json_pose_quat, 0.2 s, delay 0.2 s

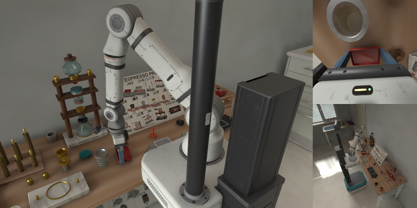R 372 205 20, -1 0 -100, 97 -25 -1, 92. Base. Camera -424 483 717, 75 -46 -47, -53 -85 -2
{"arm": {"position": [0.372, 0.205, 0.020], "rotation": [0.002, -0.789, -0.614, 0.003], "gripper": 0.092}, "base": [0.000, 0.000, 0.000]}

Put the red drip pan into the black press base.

{"arm": {"position": [0.383, 0.168, 0.096], "rotation": [0.001, -0.813, -0.582, 0.001], "gripper": 0.086}}
